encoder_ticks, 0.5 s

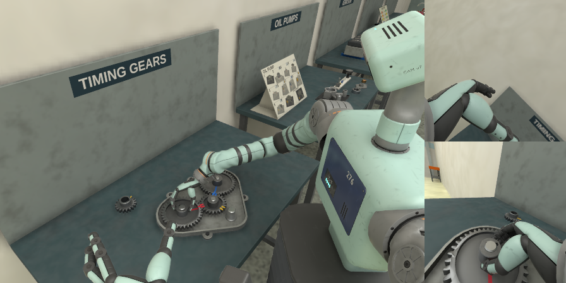R joints 8 45 -21 100 63 -45 50, 463 -243 36, 9 57 -82, 99 -11 3, 38, tips 12 15 104, 19 66 105, 4 65 105. L joints 23 94 -11 122 106 -5 87, 464 238 495, 25 -97 3, -97 -25 1, 81, tips 13 10 103, 18 -89 104, 3 -89 105. Torso joints 357. Camera 366 483 805, 0 -83 -55, -100 -1 2
2141,2555,1809,3185,2762,1542,2614,38,12,15,104,19,66,105,4,65,105,2312,3121,1920,3436,3252,1996,3039,81,13,10,103,18,-89,104,3,-89,105,357

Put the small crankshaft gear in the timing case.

2154,2590,1835,3254,2775,1471,2701,59,13,4,104,20,76,106,5,74,105,2312,3121,1920,3435,3252,1996,3039,81,13,10,103,18,-89,104,3,-89,105,357
